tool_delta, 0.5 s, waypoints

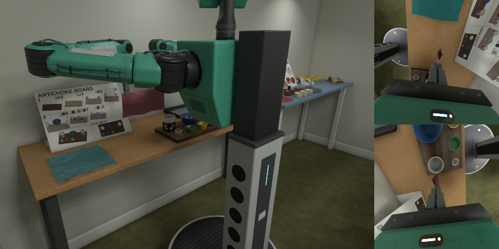R -144 261 1246, 0 100 0, 61 0 -80, 2. L -290 261 1130, 0 100 0, -61 0 79, 2. Base. Camera 523, 0 35 94, 100 1 0

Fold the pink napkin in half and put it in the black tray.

R575461501500500500501 L425537499499499500498 B500500500
